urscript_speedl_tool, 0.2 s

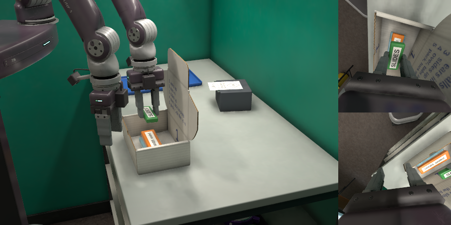R -156 444 826, -1 100 0, 22 0 98, 60. L -76 466 991, 2 100 -9, 95 1 32, 34. Base. Camera 585, -2 43 90, 100 4 0

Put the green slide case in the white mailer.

speedl(in_tool([0.000, 0.000, 0.000, 0.00, 0.00, 0.00]), a=5) # right
rq_move(91) # right
speedl(in_tool([-0.075, 0.007, 0.008, 0.00, -0.05, 0.13]), a=5) # left
rq_move(175) # left
set_base([0.000, 0.000, 0.00])
